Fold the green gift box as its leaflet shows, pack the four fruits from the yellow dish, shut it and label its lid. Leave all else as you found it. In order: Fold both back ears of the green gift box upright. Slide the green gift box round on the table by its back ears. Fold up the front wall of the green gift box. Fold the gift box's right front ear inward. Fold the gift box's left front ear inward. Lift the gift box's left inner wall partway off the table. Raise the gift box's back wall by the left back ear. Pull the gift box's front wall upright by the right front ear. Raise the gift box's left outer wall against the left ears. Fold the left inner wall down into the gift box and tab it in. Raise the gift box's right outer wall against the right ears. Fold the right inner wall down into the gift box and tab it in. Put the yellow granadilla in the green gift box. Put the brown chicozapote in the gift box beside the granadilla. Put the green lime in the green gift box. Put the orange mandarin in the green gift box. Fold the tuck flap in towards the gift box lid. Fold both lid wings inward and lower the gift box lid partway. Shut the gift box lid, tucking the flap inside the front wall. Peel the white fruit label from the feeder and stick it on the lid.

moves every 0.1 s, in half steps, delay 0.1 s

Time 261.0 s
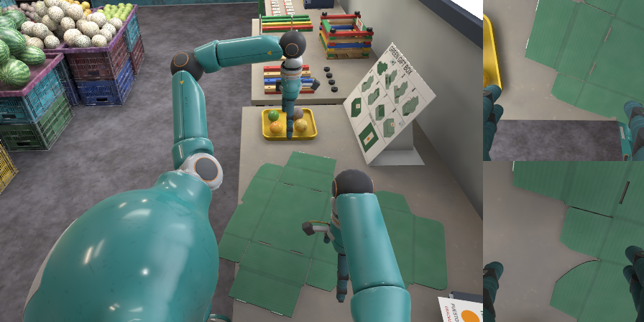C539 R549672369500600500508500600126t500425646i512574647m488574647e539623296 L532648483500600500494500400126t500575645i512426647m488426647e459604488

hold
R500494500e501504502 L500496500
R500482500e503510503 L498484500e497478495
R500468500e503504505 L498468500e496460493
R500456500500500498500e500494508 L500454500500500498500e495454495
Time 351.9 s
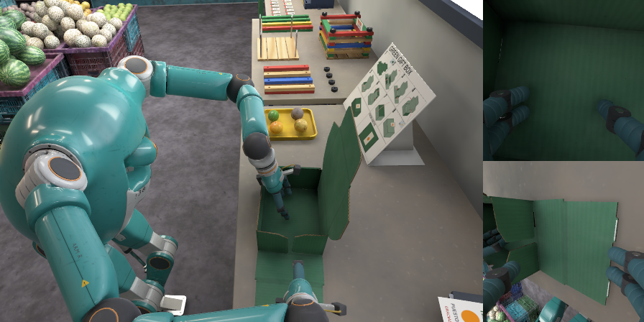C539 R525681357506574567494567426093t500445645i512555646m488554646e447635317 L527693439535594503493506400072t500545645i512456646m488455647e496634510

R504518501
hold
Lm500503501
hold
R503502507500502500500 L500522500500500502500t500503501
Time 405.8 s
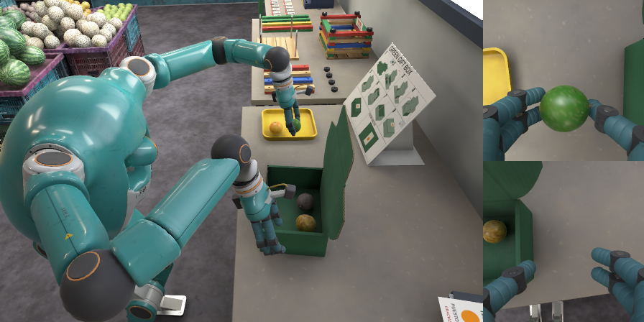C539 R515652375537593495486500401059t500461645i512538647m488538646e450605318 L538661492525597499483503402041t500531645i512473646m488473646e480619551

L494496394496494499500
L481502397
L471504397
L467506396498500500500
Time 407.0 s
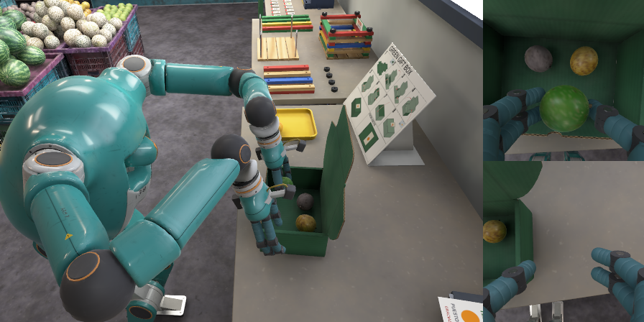C539 R515652375537593495486500401059t500461645i512538647m488538646e450605318 L524666426526597498488501401041t500531645i512473646m488473646e498624499

L497578487
L499580498
L500572500
L500558500
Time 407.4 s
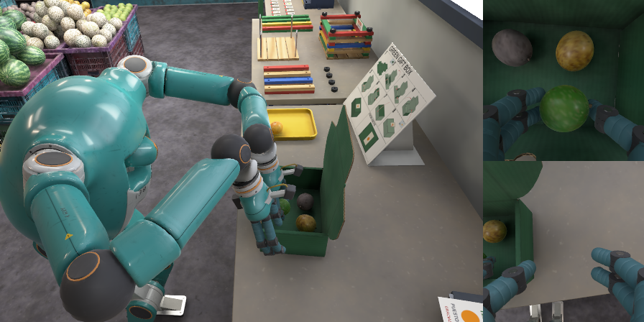C539 R515652375537593495486500401059t500461645i512538647m488538646e450605318 L522682422526597497488501401041t500531645i512473646m488473646e497632496

L500542500
L500522500
L500508500
hold
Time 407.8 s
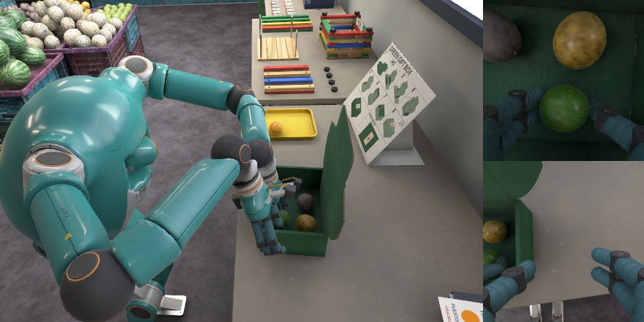C539 R515652375537593495486500401059t500461645i512538647m488538646e450605318 L522691422526596497487501401041t500531645i512473646m488473646e496637497

hold
Lt500496499i500503499m500504499
Lt500501500i500501500m500501500
Lt500502500i500498500m500498500
Lt500502500i500497500m500497500
Lt500503500i500496500m500496500
Lt500507500i500491500m500490500
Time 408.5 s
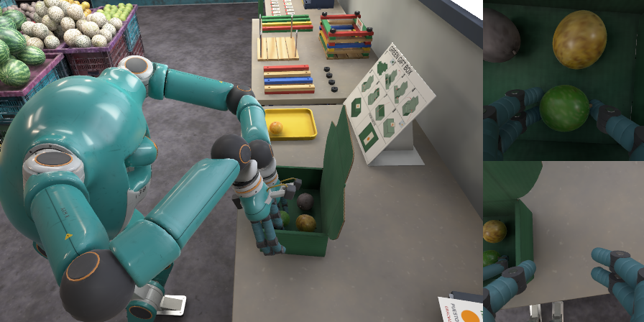C539 R515652375537593495486500401059t500461645i512538647m488538646e450605318 L522691422526596497487500401046t500534645i512471646m488471647e496637497

Lt500516500i500483500m500483500
Lt500518500i500480500m500479500
Lt500513500i500485500
Lt500506500
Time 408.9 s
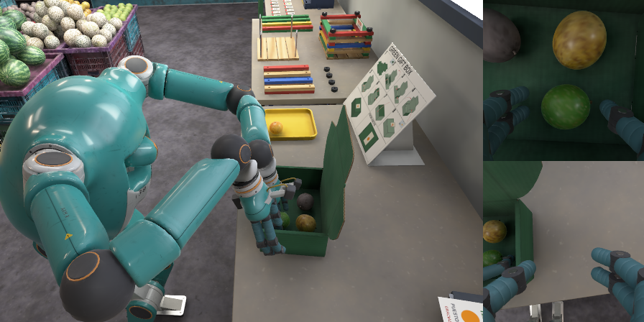C539 R515652375537593495486500401059t500461645i512538647m488538646e450605318 L522691422526596497487500401081t500551645i512453647m488452647e496637497

hold
hold
Li500499500
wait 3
L498486500
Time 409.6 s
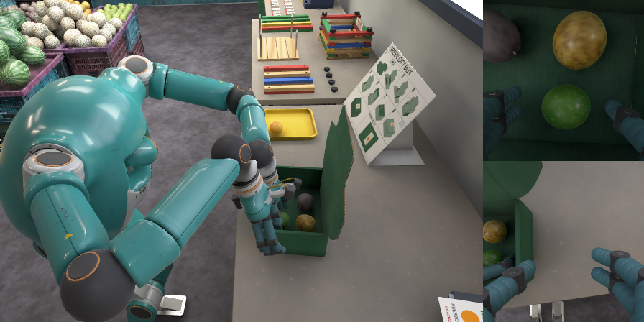C539 R515652375537593495486500401059t500461645i512538647m488538646e450605318 L522691422526596497487501401089t500554645i512448647m488447647e496637497

L496464501
L493438503
L491420502
L492410506
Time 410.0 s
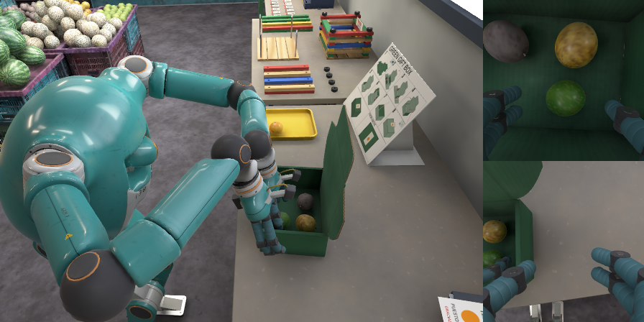C539 R515652375537593495486500401059t500461645i512538647m488538646e450605318 L521682422526596497487500401089t500554645i512448647m488447647e496633497

L496414516
L507428532e506446526
L519450558500494502500e503454550
L527472578500490502500
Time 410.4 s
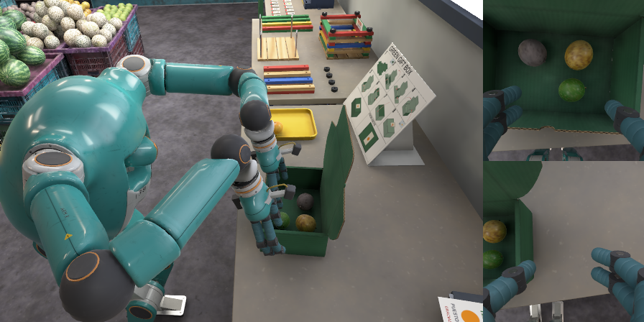C539 R515652375537593495486501401059t500461645i512538647m488538646e450605318 L522664427526596497488500401089t500554645i512448647m488447647e498623500

L534488592500490502500
L538494599500492500500
L538494601500492500500
L538494599500490500500
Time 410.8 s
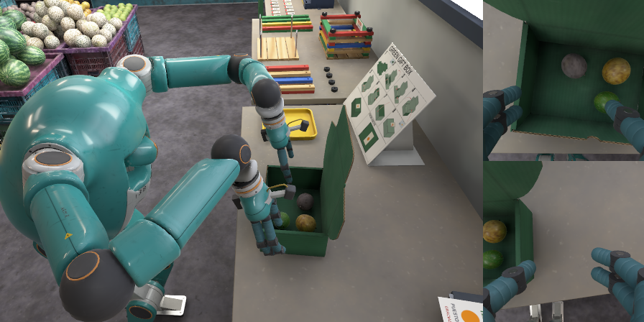C539 R515652375537593495486501401059t500461645i512538647m488538646e449604318 L530661450526597498496499400089t500554645i512448647m488447647e496619521

L538494599500490502500
L536494601500492502500
L532496600500492500500
L520498599500488500500
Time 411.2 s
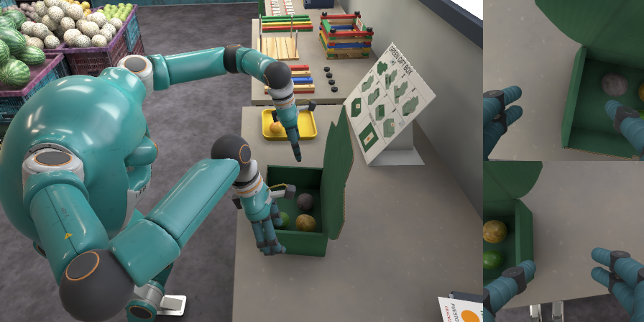C539 R515652375537593495486501401059t500461645i512538647m488538646e449604318 L537660469525597499502499400089t500554645i512448647m488447647e491618533

L504500597500484502500
L489502600500478502500
L474506601500476502500
L466508599500476502500
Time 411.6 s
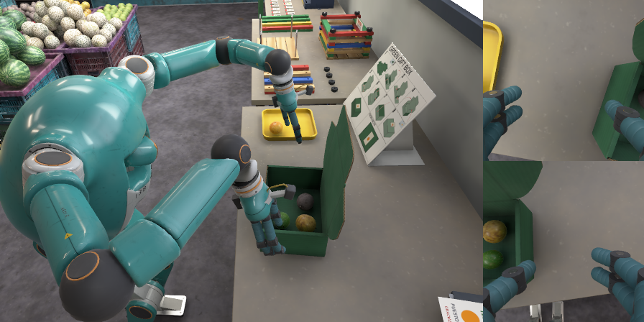C539 R515652375537593495486501401059t500461645i512538647m488538646e449604318 L537660490524597502515498401089t500554645i512448647m488447647e483616548

L462510600500474502500
L460508597500474502500
L460508597497474503500
L467512597497476503500
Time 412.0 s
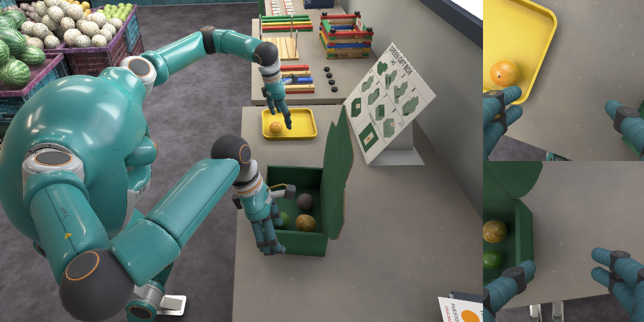C539 R515652375537593495486501401059t500461645i512538647m488538646e449604318 L528662512522597505534498406089t500554645i512448647m488447647e469613563

L476520593500480502500
L494532587500486502500
L513548583
L520546562
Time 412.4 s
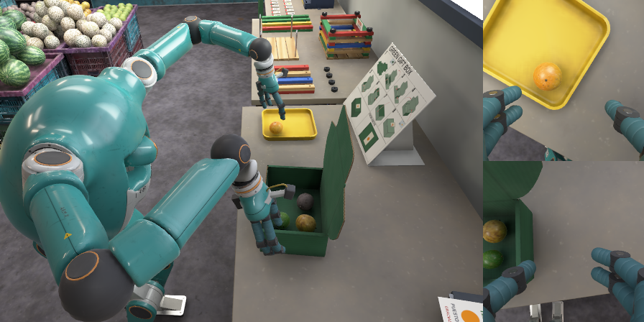C539 R515652375537593495486501401059t500461645i512538647m488538646e449604318 L525668532520598507546497411089t500554645i512448647m488447647e454606572

L513524532
hold
hold
hold
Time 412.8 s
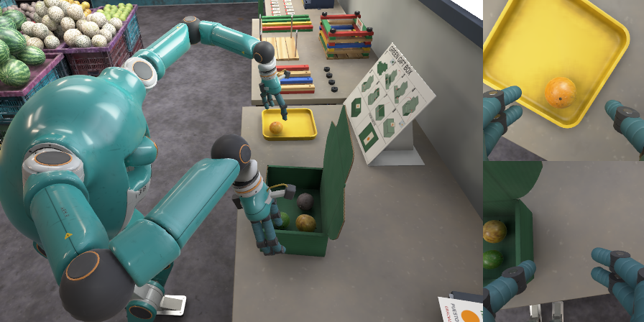C539 R515652375537593495486500401059t500461645i512538647m488538646e449604318 L527672538520598507546497411089t500554645i512448647m488447647e452607573

L500530500t500494500i500505500m500505500
L502558500
L502568500i500505500m500505500
L502560499i500505500m500505500
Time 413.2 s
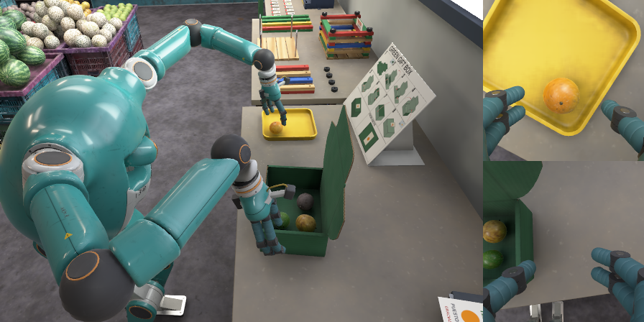C539 R515652375537593495486500401059t500461645i512538647m488538646e450604318 L527680538520598507546497411080t500549645i512451646m488451647e453609573

L500552500i500505500m500505500
L500540500t500498500i500505500m500505500
L500524500t500497500i500505500m500505500
L500508500500498500500t500497500i500505500m500505500
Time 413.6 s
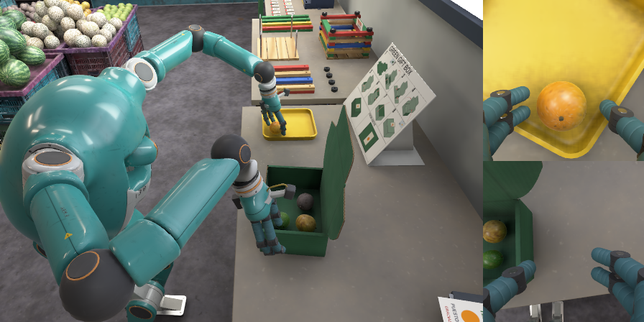C539 R515652375537593495486500401059t500461645i512538647m488538646e450604318 L527690538520598507546497411073t500547645i512457646m488457647e454614572

Lt500496500i500505500m500505500
Lt500495500i500505500m500505500
Lt500495500i500505500m500505500
Lt500495500i500505500m500505500
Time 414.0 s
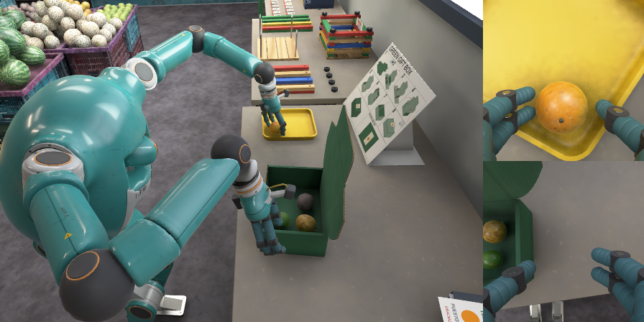C539 R515652375537593495486500401059t500461645i512538647m488538646e450604318 L527691538520598507546497411062t500542645i512463647m488462647e455615572

Lt500495500i500505500m500505500
Lt500495500i500505500m500505500
Lt500495500i500505500m500505500
Lt500495500i500505500m500505500
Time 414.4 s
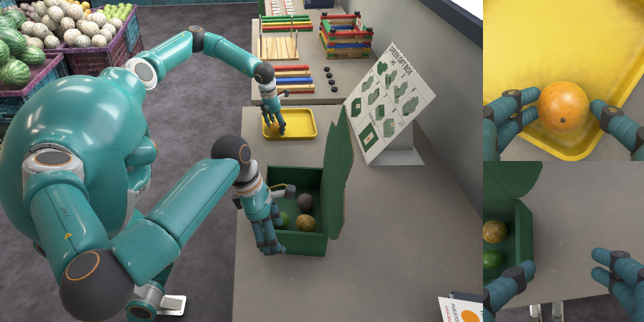C539 R515652375537593495486500401059t500461645i512538647m488538646e450604318 L527691538520598507546497411051t500536645i512468647m488468647e455615572

Lt500499500i500505500m500501500
Lt500497500i500502500m500502500
Lt500494499i500503499m500504499
Lt500490498i500506498m500507498
hold
Lt500490498i500507499m500507499
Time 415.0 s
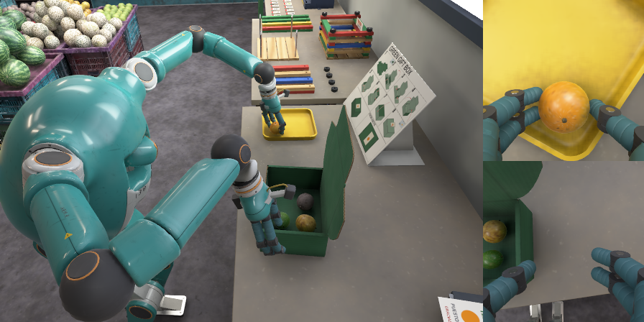C539 R515652375537593495486500401059t500461645i512538647m488538646e450604318 L527691538520598507546497411047t500534645i512471646m488470646e455615572

hold
hold
L498456491500506500500
L498412483500512498500
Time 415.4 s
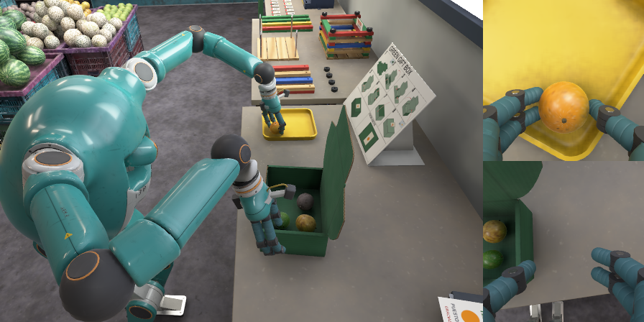C539 R515652375537593495486500401059t500461645i512538647m488538646e450604318 L527691538520598507546497411045t500534645i512471646m488471646e455615572

L501400471500514498500
L504418458502516499500
L513440437502520499500
L519460420502524499500
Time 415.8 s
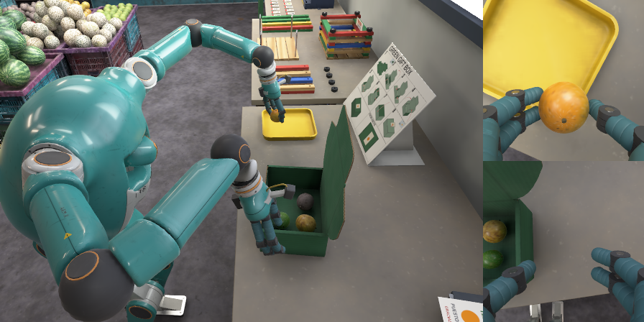C539 R515652375537593495486500401059t500461645i512538647m488538646e449604318 L527672532521597506537497407045t500534645i512471647m488471646e455609572

L524472407502528499500
L526478399502528499500e566526456
L526482399500528498500e568520446
L526482399500528498500e565520443
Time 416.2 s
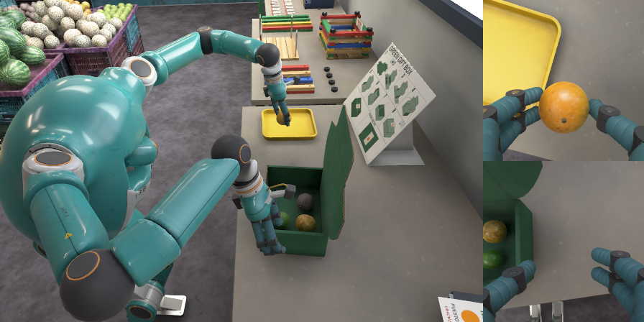C539 R515652375537593495486500401059t500461645i512538647m488538646e450605318 L532665512523597503518499402045t500533645i512471647m488471646e467614564

L526480399501528496500e562514437
L524482399503526497500
L516484399502524499500
L505494400500522498500
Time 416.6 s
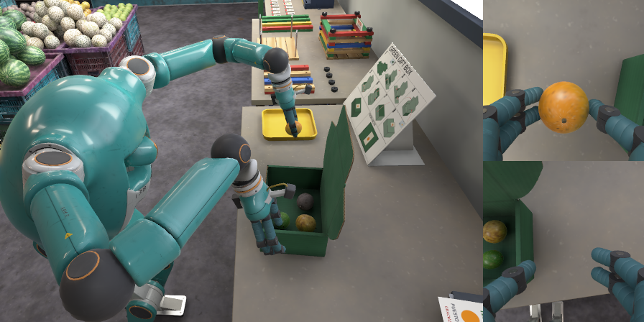C539 R515652375537593495486500401059t500461645i512538647m488538646e450604318 L538661490525597499498500400045t500533645i512471647m488471646e481617550

L489496401
L474502401
L464506401
L461510402500502500500
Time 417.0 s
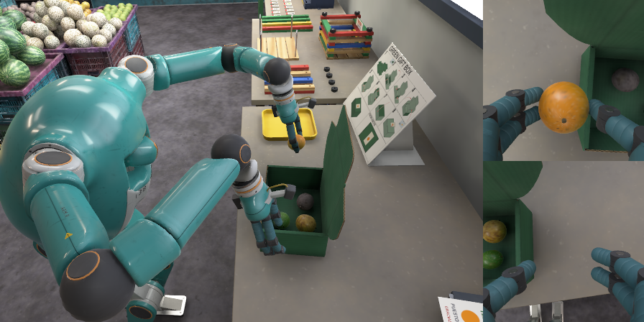C539 R515652375537593495486500401059t500461645i512538647m488538646e450604318 L536661469526597497488500401045t500533645i512471647m488471646e490619536

L461512406
L461518413
L469532431
L481548452
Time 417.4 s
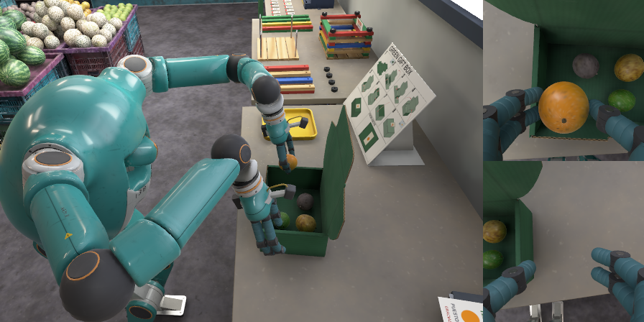C539 R515652375537593495486500401059t500461645i512538647m488538646e450604318 L527664446526596497487501401045t500533645i512471647m488471646e496623518

L490566473
L496578489
L500580498
L502570500
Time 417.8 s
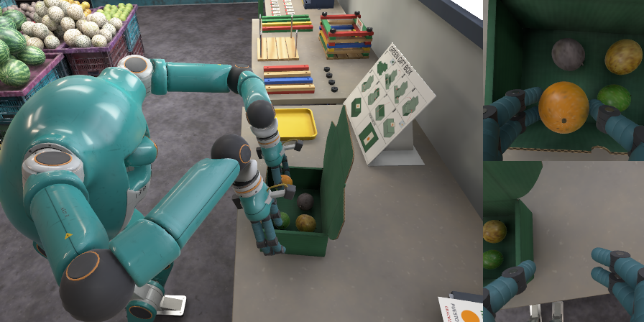C539 R515652375537593495486500401059t500461645i512538647m488538646e450604318 L525677441526597497487501401045t500533645i512471647m488471646e496629515

L500556500
L500540500
L500522502
L500506500
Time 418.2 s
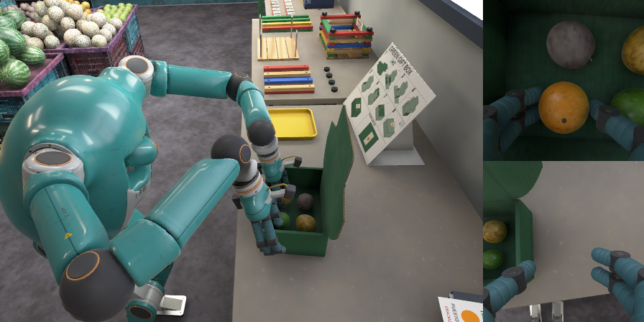C539 R515652375537593495486500401059t500461645i512538647m488538646e450604318 L525690441526597497487501401045t500533645i512471647m488471646e494636516

hold
hold
R501476506511510496500t500505500i500495500m500495500 Lt500496499i500503499m500503499
R501452515524518495500 L500500500500498500500t500499500i500501500m500501500
R502442519530520495500t500505500i500495500m500495500 Lt500501500i500498500m500498500
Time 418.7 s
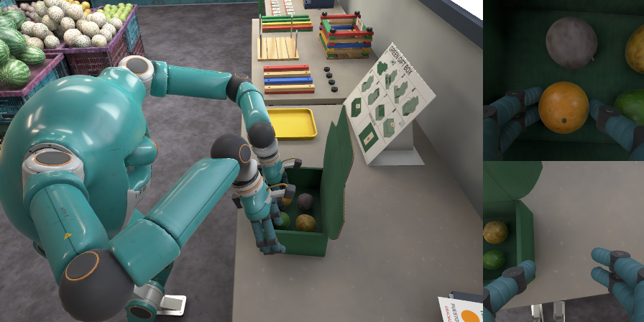C539 R515651376538593497483504401057t500462645i512537647m488537646e449604317 L525691441526596497487501401045t500534645i512471647m488471646e494636516

R505446522530520493500t500505500i500495500m500495500 L498496500t500503500i500497500m500497500
R512452526528520494500t500505500i500495500m500495500 L496474501t500504500i500496500m500496500
R520460529526520496500t500505500i500495500m500495500 L494450501t500507500i500491500m500491500
R526468537524518493500t500505500i500495500m500495500 L493428503t500509500i500488500m500489500
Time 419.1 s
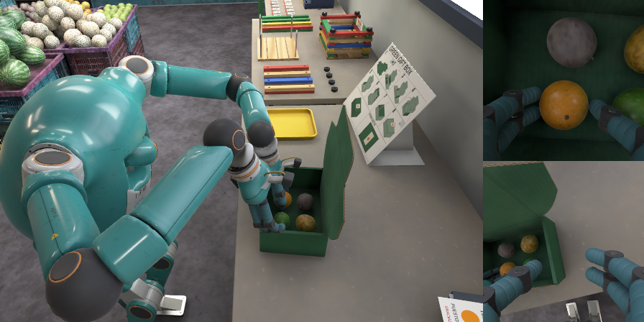C539 R517639381543590511470525408044t500469646i512531647m488531646e447602317 L524688441526596497488501401052t500537645i512468647m488468647e494635516

R532474540524516493500t500505500i500495500m500495500 L493418504t500506500m500491500
R535476541524516495500t500505500i500495500m500495500e524498518 L496410509
R535478541524516495500t500505500i500495500m500495500 L502414519500502500500
R535478543522518495500t500505500i500495500m500495500 L511428542500508498500
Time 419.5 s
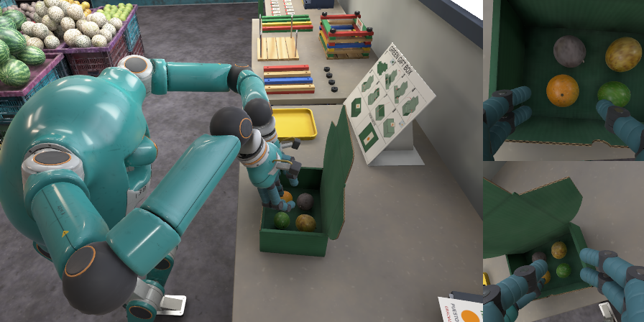C539 R523633389548585521459543419032t500475645i512525647m488525646e451602320 L523671442526596497488500401070t500544645i512457647m488457647e496626516

R533478541522516495500t500505500i500495500m500495500 L522440563503514497500
R520488527513510497500t500505500i500495500m500495500 L532458580503518497500
Rt500505500i500495500m500495500 L537466587501520496500
R500500500500500498500t500505500i500495500m500495500 L539468594501520494500
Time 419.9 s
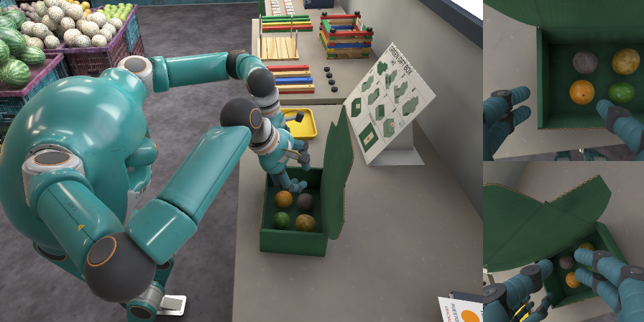C539 R530629397553580527453555431021t500481645i512519647m488519646e456603324 L528658454528596496479502402070t500545645i512457647m488457647e494619527

Rt500505500i500495500m500495500 L535470586501516494500
Rt500505500i500495500m500495500 L522482555503510497500
Rt500505500i500495500m500495500 L508494518
Rt500505500i500495500m500495500 L502500500
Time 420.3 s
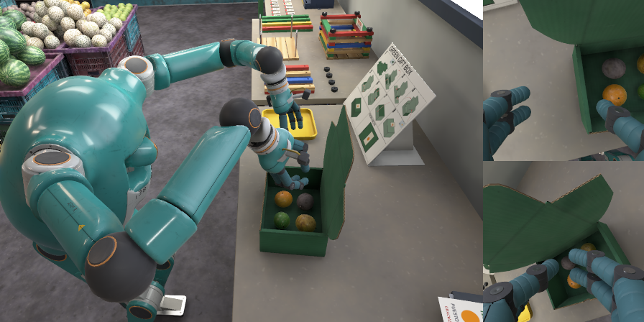C539 R530628398554580527453555431009t500487645i512513647m488513647e456603323 L535652471530595493467503406071t500545645i512456647m488457647e488616541

Rt500505500i500495500m500495500
R505496503502502500500t500505500i500494500m500495500 L500498500500502500500t500496500i500504500m500504500
R531474518511508498500t500501500i500498500m500498500 L504490507501512496500t500488500i500512500m500512500
R558452534522516495500t500504499i500497499m500497499 L509482513502524492500t500488500i500512500m500512500
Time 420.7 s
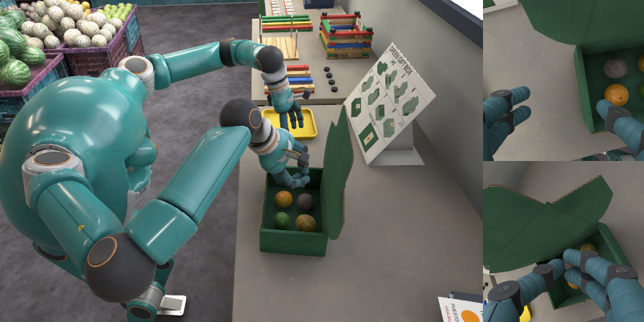C539 R530628397554580527453555432000t500493646i512507647m488508647e457603324 L535652471530595493466504406069t500544645i512457647m488457647e488616541

R572442542528520494500t500505498i500496498m500496498 L511478515502530492500t500488500i500512500m500512500
R576440543529520492500 L509478514502532492500t500499500i500501500m500501500
R576440543529520492500t500502499i500498499m500498499 L509478514502532490500t500495499i500504499m500504499
R574442544526520494500 L509478514502532490500t500495500i500505500m500505500
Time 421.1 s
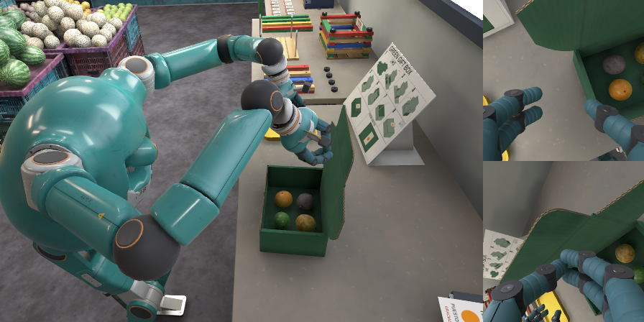C539 R545617406561572533447568449000t500496645i512505646m488505646e465602332 L537648474534593488448507415044t500531646i512470647m488470647e485614545

R573450548524518493500 L511478515504530491500t500495500i500505500m500505500
R571462554520514494500 L511478515504530491500t500497500i500504500m500504500
R569480566513508497500 L511476515502532492500t500497500
R560494570505504497500 L509478514502530492500t500499500
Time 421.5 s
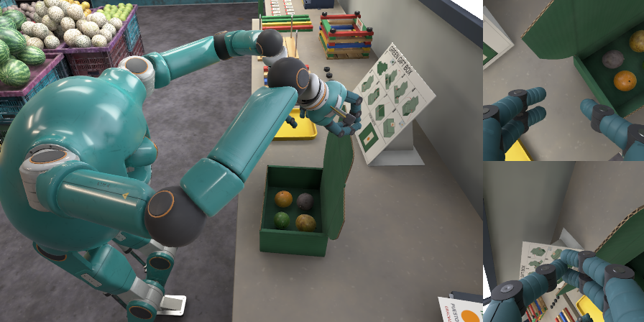C539 R561606416568563537445578469000t500496645i512505646m488505646e474600346 L539643477537591481431513429035t500527645i512474646m488474646e482612549

R536502548 L506488510501518494500t500497500i500502500m500502500
R512502517 Lt500501500i500501500m500501500
Lt500501500
hold
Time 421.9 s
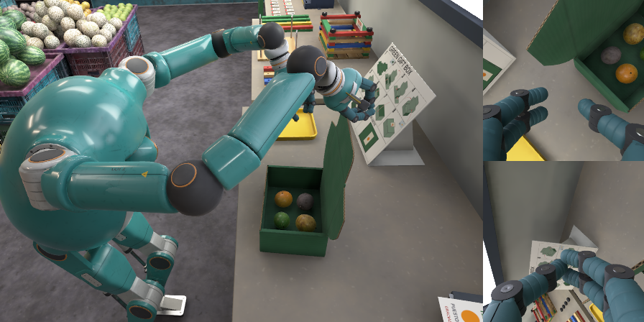C539 R570605426570562537445579472000t500496645i512505646m488505646e479599358 L541640479537590477422517440031t500524645i512476646m488476646e480612551

hold
hold
L500500502
hold
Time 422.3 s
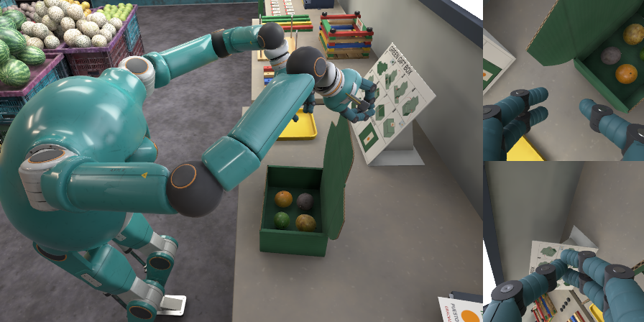C539 R570606426570561537446579472000t500496645i512505646m488505646e479599358 L541640479537590477422517440032t500526645i512476646m488476646e480612551

hold
hold
R496520499 L508496500500506498500
R489538502 L516494502501514496500
R472536504500498498500 L518492500501518494500
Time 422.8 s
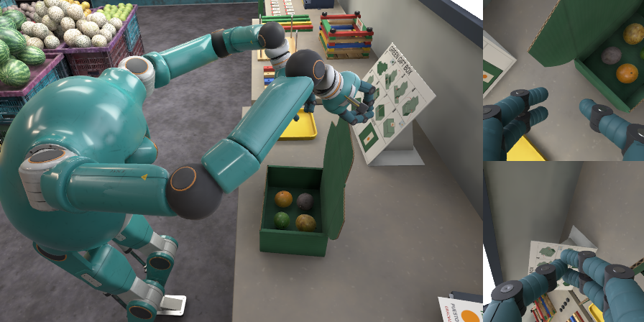C539 R569608426570562537445579472000t500496645i512505646m488505646e478600357 L542639479537590476420518442032t500526645i512476646m488476646e480612551

R456520504503498497500 L518492500501518494500
R450510503506500491500 L516492500501518494500
R448514502507500487500 L516492500501516494500
R446518504508498485500e477518451 L518494500503516495500
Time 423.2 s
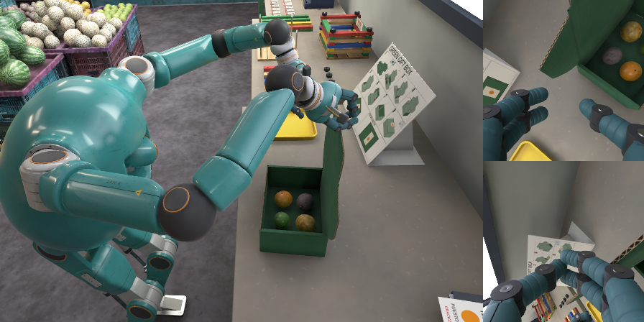C539 R560611427573556539450583474000t500495645i512504646m488502645e476604349 L545637479538588472414522453032t500526645i512476646m488476646e481612551

R446522504508496485500m500502501 L521494499503518495500
R452528503508496485500 L519492498501518494500
R458534502510496486500 L518494500501516496500
R467542500510494486500m500502501 L520492501501516496500
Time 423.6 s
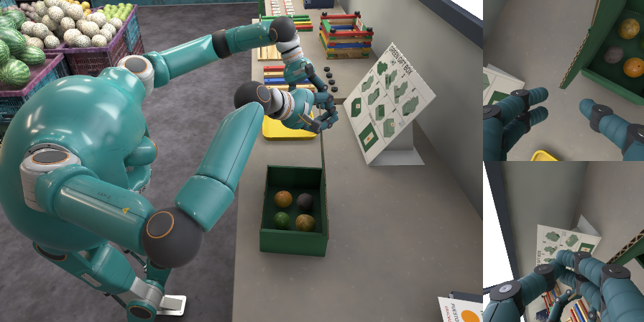C539 R548612428578544544462590478000t500493646i512500645m488502645e471608340 L549636479537587468410526465032t500526645i512476646m488476646e482612549

R477554501509492488500 L520494501501516494500
R488572499509488490500 L522494501501518494500
R497582497511486490500i500506502 L523494499501518494500
R500570498509486490500t500504498e475556474 L521492499501516494500
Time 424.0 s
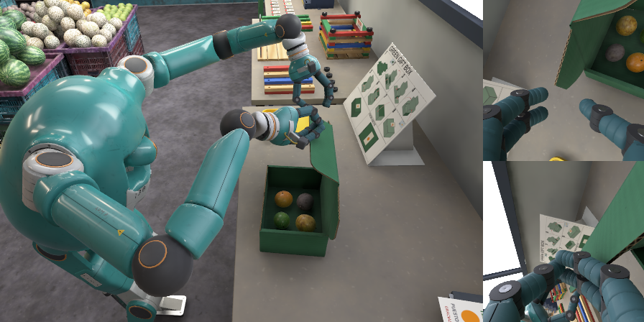C539 R542621429578534552471594481000t500494646i512501645m488504646e467617333 L553635479536586464407529477032t500526645i512476646m488476646e482612548

R503562497506486493500 L516490500501516494500
R507556497503486497500 L518492500501516494500
R511548498500488498500m500499499 L521498497501516496500
R511530498500492498500 L528506488500512498500
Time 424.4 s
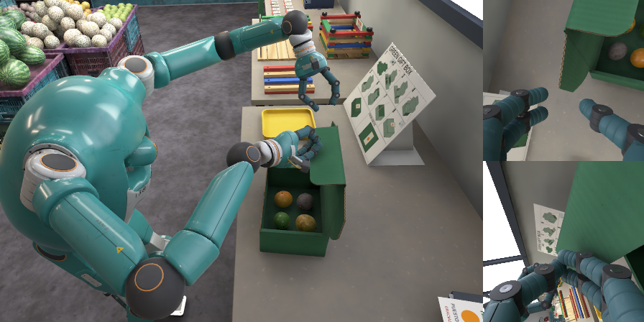C539 R542633429574529561477596482000t500495645i512502646m488504646e463626329 L557633479535585461406534489032t500526645i512476646m488476646e484612546

R507514497 L529512480
Rt500502499m500499500 L518510484
hold
hold
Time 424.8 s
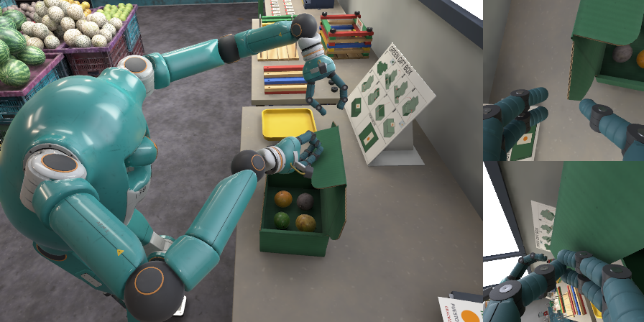C539 R543635429572529563478596481000t500494645i512502645m488504646e462627329 L562634476534585460406534493032t500526645i512476646m488476646e487613541

hold
R498482500489490495500t500502499 L502500500
R492462500478482489500t500496500i500507501m500504500
R490448500473478485500t500486501i500517502m500513501
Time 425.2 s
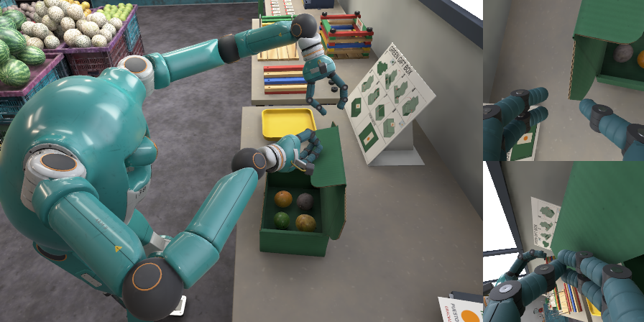C539 R542632429570530565482595475000t500494645i512503646m488504646e462625328 L562634476534585460406534492032t500526645i512476646m488476646e487613541

R488452499472478487500t500480500i500520501m500519500e493408494
R485454494473478485500i500519500m500516500e487412495
R482462490473478485500m500512500e483432494
R477472482473476485500t500497500i500507500m500509500
